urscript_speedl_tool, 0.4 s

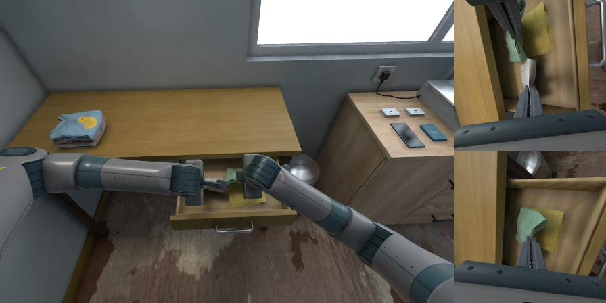R 58 669 448, -11 86 50, 4 50 -86, 3. L -87 673 429, 6 87 50, 4 50 -87, 3. Base. Head -3 49. Camera 1489, 0 75 66, 100 0 0

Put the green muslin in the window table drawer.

speedl(in_tool([-0.002, 0.007, 0.002, 0.01, 0.00, 0.00]), a=5) # right
rq_move(255) # right
speedl(in_tool([-0.002, 0.009, 0.002, 0.01, 0.00, 0.00]), a=5) # left
rq_move(244) # left
set_base([0.000, 0.000, 0.000])
set_head([0.00, 0.00])
